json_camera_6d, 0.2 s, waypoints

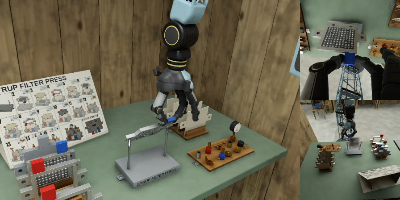R 66 61 865, -9 92 39, 81 -17 56, 24, tips 0 -26 175, 30 95 176, 0 21 176, -30 94 176. Base. Camera 1481, 6 -91 -40
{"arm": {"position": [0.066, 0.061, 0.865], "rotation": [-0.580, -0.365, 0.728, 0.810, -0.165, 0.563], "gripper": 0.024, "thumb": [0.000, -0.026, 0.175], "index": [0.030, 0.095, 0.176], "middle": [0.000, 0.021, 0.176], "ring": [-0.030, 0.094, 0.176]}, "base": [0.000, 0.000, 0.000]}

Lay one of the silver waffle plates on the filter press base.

{"arm": {"position": [0.077, 0.090, 0.858], "rotation": [-0.586, -0.358, 0.727, 0.807, -0.178, 0.563], "gripper": 0.010, "thumb": [0.000, 0.000, 0.164], "index": [0.030, 0.095, 0.176], "middle": [0.000, -0.014, 0.159], "ring": [-0.030, 0.095, 0.176]}, "base": [0.000, 0.000, 0.000]}
